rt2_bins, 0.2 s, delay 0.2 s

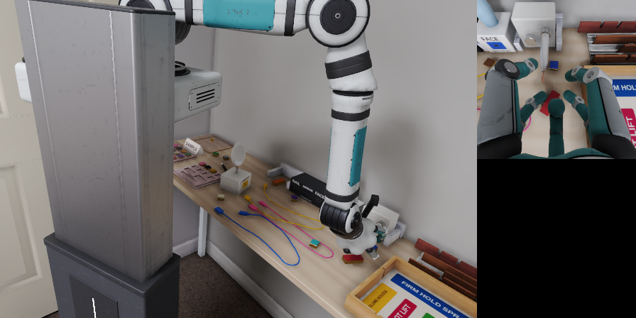R 320 -508 66, 68 -29 -67, -73 -33 -60, 52, tips 0 -60 148, 35 -12 147, 12 17 147, 12 -17 93, -25 -8 146. Base. Camera -509 -475 625, 83 38 -42, 45 -89 9

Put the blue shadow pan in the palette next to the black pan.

0 128 128 128 128 128 128 135 128 117 124 128 128 128 128 128 128 128 128 128 128 128 128 128 128 128
